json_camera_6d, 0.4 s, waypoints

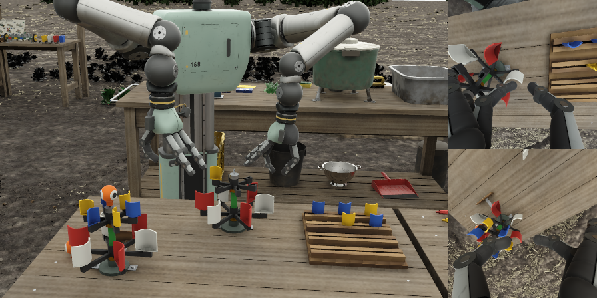R -149 37 1213, -1 95 32, 84 19 -51, 34, tips 0 -27 129, 23 102 129, 0 25 131, -23 101 131. L 165 60 1478, -10 95 29, 96 18 -24, 17, tips 0 18 145, 23 -102 129, 0 -17 147, -23 -96 135. Base. Camera 1550, 1 -95 -31
{"right": {"position": [-0.149, 0.037, 1.213], "rotation": [0.540, -0.263, 0.800, 0.842, 0.185, -0.507], "gripper": 0.034, "thumb": [0.000, -0.027, 0.129], "index": [0.023, 0.102, 0.129], "middle": [0.000, 0.025, 0.131], "ring": [-0.023, 0.101, 0.131]}, "left": {"position": [0.165, 0.060, 1.478], "rotation": [0.276, -0.257, 0.926, 0.956, 0.175, -0.237], "gripper": 0.017, "thumb": [0.000, 0.018, 0.145], "index": [0.023, -0.102, 0.129], "middle": [0.000, -0.017, 0.147], "ring": [-0.023, -0.096, 0.135]}, "base": [0.000, 0.000, 0.000]}

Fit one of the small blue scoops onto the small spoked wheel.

{"right": {"position": [-0.149, 0.037, 1.213], "rotation": [0.540, -0.263, 0.800, 0.842, 0.186, -0.507], "gripper": 0.035, "thumb": [0.000, -0.027, 0.129], "index": [0.023, 0.102, 0.130], "middle": [0.000, 0.026, 0.130], "ring": [-0.023, 0.103, 0.129]}, "left": {"position": [0.238, 0.090, 1.492], "rotation": [0.825, -0.151, 0.545, 0.561, 0.334, -0.757], "gripper": 0.017, "thumb": [0.000, 0.019, 0.145], "index": [0.023, -0.102, 0.129], "middle": [0.000, -0.016, 0.146], "ring": [-0.023, -0.100, 0.132]}, "base": [0.000, 0.000, 0.000]}
